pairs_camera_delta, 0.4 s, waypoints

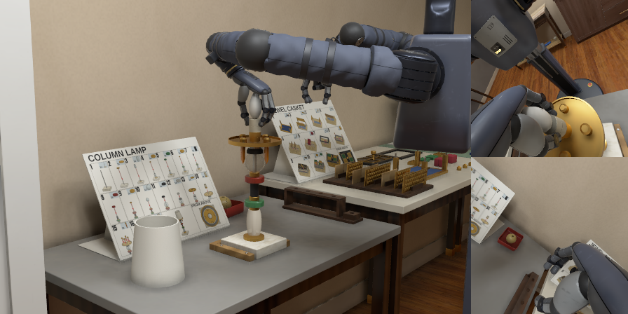R 250 -177 1866, 0 98 19, -77 -12 63, 44, tips 15 18 125, 24 77 126, 7 77 126, -10 40 66, -22 39 59. L 52 -95 1608, 0 98 19, -94 -6 32, 23, tips 15 -28 124, 24 -66 125, 6 -66 125, -10 -43 55, -22 -42 50. Base. Camera 560, 0 -98 -19

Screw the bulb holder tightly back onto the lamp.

R: position x=+0 y=+0 z=+0 grip=-1 thumb thumb_x=+0 thumb_y=+0 thumb_z=+0 ring ring_x=+0 ring_y=+0 ring_z=+0 little little_x=+0 little_y=+0 little_z=+0 | L: position x=+1 y=+0 z=+0 rotation rx=-0.7 ry=+23.9 rz=+5.0 grip=-15 thumb thumb_x=+1 thumb_y=-21 thumb_z=-7 index index_x=-2 index_y=+12 index_z=-4 middle middle_x=+0 middle_y=+9 middle_z=-4 ring ring_x=+0 ring_y=+0 ring_z=+0 little little_x=+0 little_y=+0 little_z=+0 | base forward=+0 left=+0 turn_left=+0.0
